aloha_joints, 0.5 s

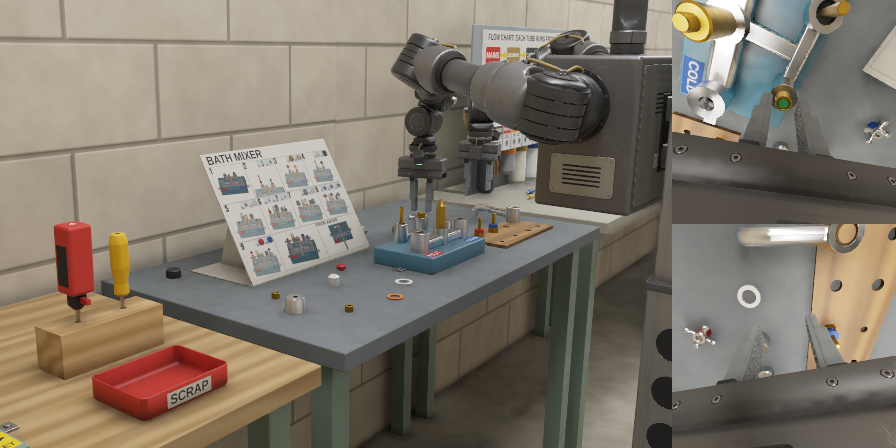R joints 110 39 -127 84 -67 18 29, 579 -392 940, 0 0 -100, -97 -25 0, 46. L joints 103 -16 -116 64 -69 24 96, 546 -67 932, 0 0 -100, 97 25 0, 26. Torso joints 728. Base. Camera -497 1469 1304, 64 -74 -22, -76 -65 1
[1.792, -0.273, -2.020, 1.116, -1.202, 0.412, 1.669, 0.23, 1.913, 0.679, -2.222, 1.458, -1.173, 0.308, 0.498, 0.42, 0.728, 0.000, 0.000, 0.000]

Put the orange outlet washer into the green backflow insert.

[1.811, -0.172, -1.979, 1.258, -1.215, 0.364, 1.698, 0.48, 1.914, 0.677, -2.221, 1.459, -1.174, 0.308, 0.500, 0.42, 0.728, 0.000, 0.000, 0.000]
